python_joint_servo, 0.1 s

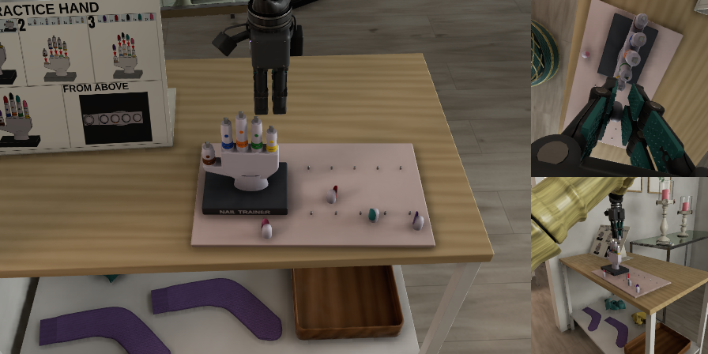R joints 130 22 51 85 -50 -76 -23, 818 -80 246, 0 0 -100, 92 -38 0, 17. Torso joints 483. Camera 156 228 869, 61 -27 -74, -42 -91 -1
arm.servo_j([2.269, 0.384, 0.890, 1.477, -0.879, -1.333, -0.400])
arm.gripper.move(0.017)
torso.move(0.483)

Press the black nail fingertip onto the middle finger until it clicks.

arm.servo_j([2.244, 0.301, 0.906, 1.372, -0.840, -1.356, -0.406])
arm.gripper.move(0.000)
